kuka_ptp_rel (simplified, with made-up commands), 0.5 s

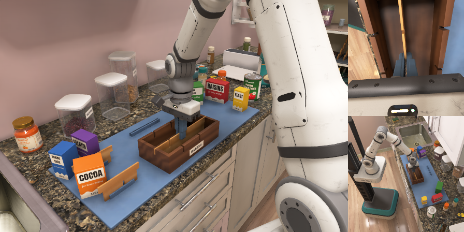R joints -2 25 116 1 38 -113, 526 19 64, 0 1 -100, 91 43 0, 3. Torso joints 549. Camera -93 297 503, 81 -33 -48, -39 -92 -2

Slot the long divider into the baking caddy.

PTP_REL {A1 0.04, A2 0.02, A3 -0.03, A4 0.20, A5 0.13, A6 -0.26}
GRIP(14.0)
